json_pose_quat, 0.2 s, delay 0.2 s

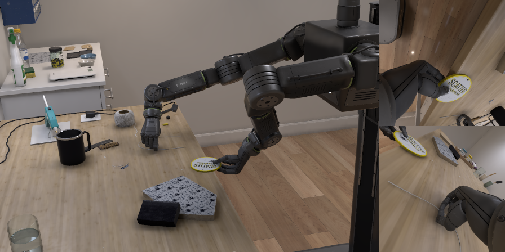R 629 -241 -3, 1 3 -100, 28 96 3, 0, tips 15 34 90, 16 43 91, 5 37 55, -8 35 49, -18 34 44. L 454 -57 2, 90 -42 -11, 10 -5 99, 1, tips 13 -31 104, 18 -44 105, 3 -44 105, -11 -43 103, -24 -41 92. Camera 794 1388 728, -16 -92 -37, -98 19 -5
{"right": {"position": [0.629, -0.241, -0.003], "rotation": [0.003, 0.141, 0.990, 0.017], "gripper": 0.000, "thumb": [0.015, 0.034, 0.090], "index": [0.016, 0.043, 0.091], "middle": [0.005, 0.037, 0.055], "ring": [-0.008, 0.035, 0.049], "little": [-0.018, 0.034, 0.044]}, "left": {"position": [0.454, -0.057, 0.002], "rotation": [0.563, 0.628, 0.400, 0.358], "gripper": 0.001, "thumb": [0.013, -0.031, 0.104], "index": [0.018, -0.044, 0.105], "middle": [0.003, -0.044, 0.105], "ring": [-0.011, -0.043, 0.103], "little": [-0.024, -0.041, 0.092]}}

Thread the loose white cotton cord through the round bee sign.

{"right": {"position": [0.628, -0.240, 0.034], "rotation": [0.042, 0.116, 0.992, 0.033], "thumb": [0.015, 0.037, 0.088], "index": [0.017, 0.040, 0.089], "little": [-0.018, 0.035, 0.044]}, "left": {"position": [0.454, -0.055, 0.024], "rotation": [0.567, 0.631, 0.386, 0.361], "gripper": 0.000, "thumb": [0.014, -0.046, 0.099], "index": [0.018, -0.039, 0.103], "middle": [0.003, -0.041, 0.103], "ring": [-0.010, -0.040, 0.101], "little": [-0.023, -0.041, 0.092]}}
